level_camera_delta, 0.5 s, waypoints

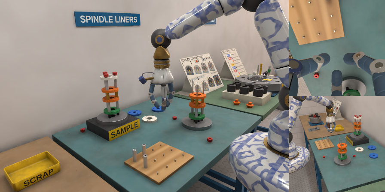R 61 283 800, 1 100 0, -7 1 100, 26, tips 0 -21 147, 18 10 147, -18 10 147. Base. Camera 1289, -1 29 96, 100 4 0

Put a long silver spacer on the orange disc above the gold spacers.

R424592418501534501501t500500500i500501500m500500500 B500500500
